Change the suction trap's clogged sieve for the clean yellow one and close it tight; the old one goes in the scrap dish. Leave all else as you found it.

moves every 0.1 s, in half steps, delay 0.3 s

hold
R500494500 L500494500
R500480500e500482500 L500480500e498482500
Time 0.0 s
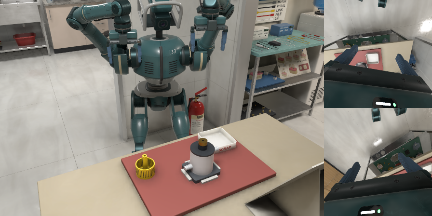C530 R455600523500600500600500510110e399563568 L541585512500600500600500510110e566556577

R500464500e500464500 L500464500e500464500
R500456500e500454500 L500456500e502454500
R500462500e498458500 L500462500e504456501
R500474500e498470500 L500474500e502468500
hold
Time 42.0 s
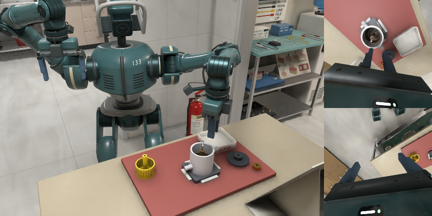C530 R414590455499600500600500510110e358553501 L532623422500600500544500590028e555584491

hold
hold
hold
L500528498
L501556496e510516500
L501570496
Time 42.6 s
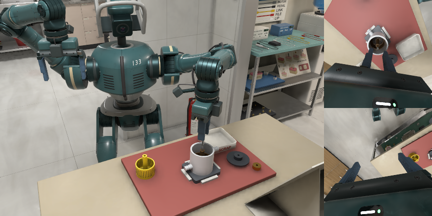C530 R414590455500600500600500510110e358553501 L527624420500600500544500590028e552583489

L500564498
L500548500
L500530500
hold
L500504500
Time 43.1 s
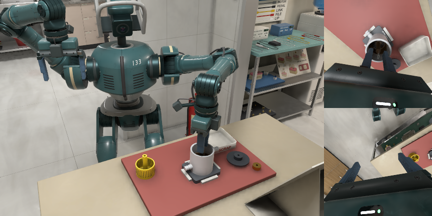C530 R414590455500600500600500510110e358553501 L527637419500600500544500590028e554588489

hold
L500500500500500500472
hold
hold
hold
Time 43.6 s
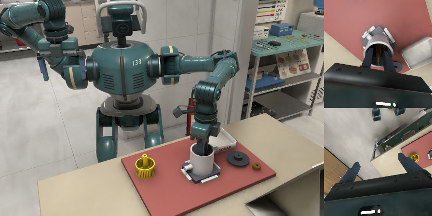C530 R414590455500600500600500510110e358553501 L527641419500600500544500590028e555590489

hold
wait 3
L500472500
L500446500
L498432500
L500430500
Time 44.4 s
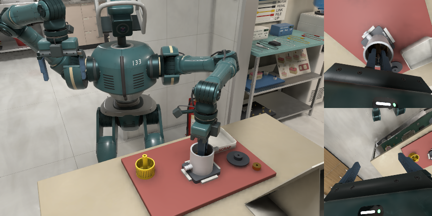C530 R414590455500600500600500510110e358553501 L527641419500600500544500590014e555590489

L500428500
L500430500
L500432500
L501434504
L510448521
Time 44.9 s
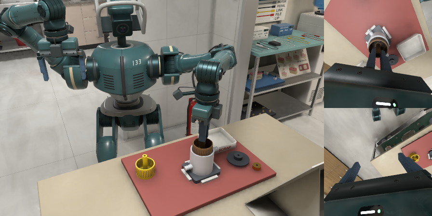C530 R414590455500600500600500510110e358553501 L527624419500600500544500590014e551583489

L521466542e531480536
L536484566
L542496582500500500500
L545506589
L545514589
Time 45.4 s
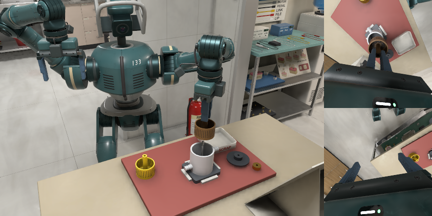C530 R414590455500600500600500510110e358553501 L529609424500600500544500590014e551577492

L542530582
L538548573
L530570556e546542558
L521586540e537544546
L513584524e524538528
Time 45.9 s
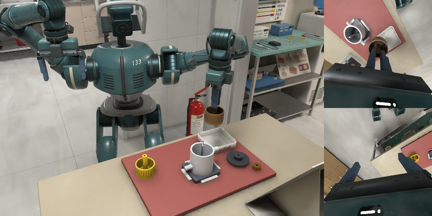C530 R414590455500600500600500510110e358553501 L540611446500600499545501590014e570582511

L506570510e515528516
L501540502
hold
L500500500
hold
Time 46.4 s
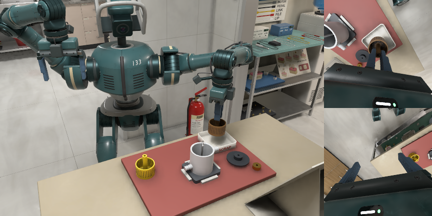C530 R414590455500600500600500510110e358553501 L545631456500600500545500590014e578592521

L500504500
L500528500
L500552500
L500552500
L500536500
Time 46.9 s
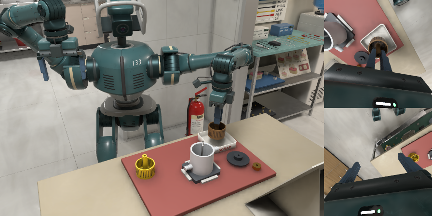C530 R414590455500600500600500510110e358553501 L545634456500600499545501590014e579593522

L500516500
L500504500
L500504500
hold
L500504500500500500514
hold
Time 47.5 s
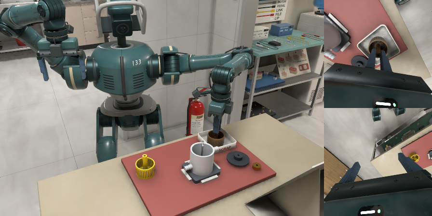C530 R414590455500600500600500510110e358553501 L545643456500600500545500589014e580596522

hold
hold
hold
hold
L500480500500500500506
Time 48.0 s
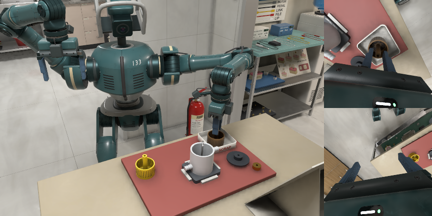C530 R414590455500600500600500510110e358553501 L545644456500600500545500589028e580596522

L497460497
L477448486
L453448473e473460459
L430462459e458452441
L411480448
L404492445
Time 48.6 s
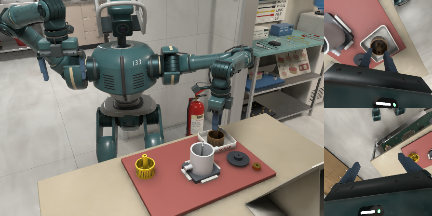C530 R414590455499600500600500510110e358553501 L543637455500600500545500590034e579594520

L403498442
L403500442
L402502444
L402502444
L403500442e411488440
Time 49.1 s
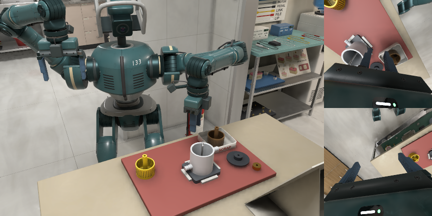C530 R414590455499600500600501510110e358553501 L521631441500600500544500590034e565584501

L403500442
L406502445
L419512452
L439520463
L468514480
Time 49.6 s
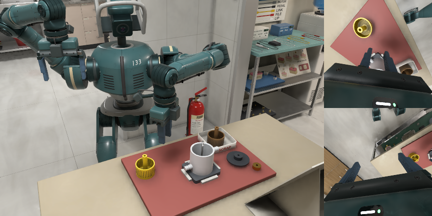C530 R414590455499600500600501510110e358553501 L495631426500600500544500590034e542581483

L489504493
L500500498
hold
hold
hold
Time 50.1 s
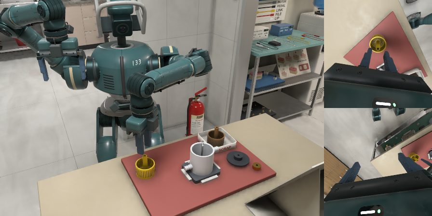C530 R414590455500600500600500510110e358553501 L481634418500600500545500590034e527584476

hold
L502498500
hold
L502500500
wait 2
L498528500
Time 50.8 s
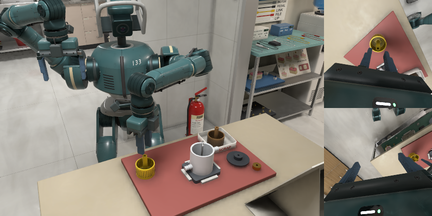C530 R414590455500600500600500510110e358553501 L481634417500600500545500590034e527584476

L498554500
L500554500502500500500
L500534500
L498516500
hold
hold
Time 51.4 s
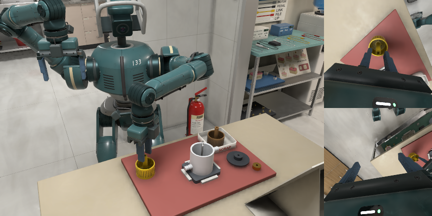C530 R414590455500600500600500510110e358553501 L481642417500600500545500590034e529588475

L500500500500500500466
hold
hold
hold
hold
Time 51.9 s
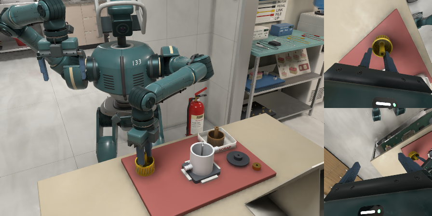C530 R414590455500600500600500510110e358553501 L481644417500600500545500590031e529589475

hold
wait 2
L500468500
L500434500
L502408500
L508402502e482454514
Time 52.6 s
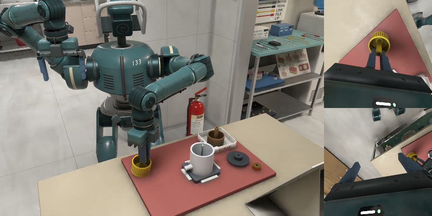C530 R414590455500600500600500510110e358553501 L481644417500600500545500590013e529589475

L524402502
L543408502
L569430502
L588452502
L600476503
